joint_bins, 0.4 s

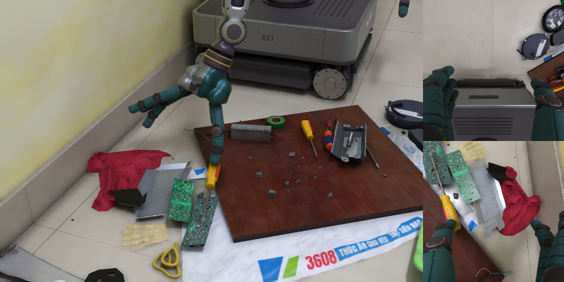R joints 88 112 -6 31 67 -18 27, -76 -854 109, -30 -43 -85, -95 7 30, 202, tips 0 -119 232, 37 164 206, 0 117 234, -37 164 206. L joints -8 96 0 96 67 -22 33, 449 -46 338, 0 0 -100, 0 -100 0, 202, tips 0 120 232, 37 -117 234, 0 -117 234, -37 -117 234. Torso joints 21. Camera 572 -2116 963, -34 78 -52, 92 38 -3

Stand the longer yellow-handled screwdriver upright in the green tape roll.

129 130 128 125 130 128 125 255 128 127 127 128 128 128 128 128 128 128 128 128 128 128 128 128 128 128 128 255 128 128 128 128 128 128 128 128 128 128 128 128 128
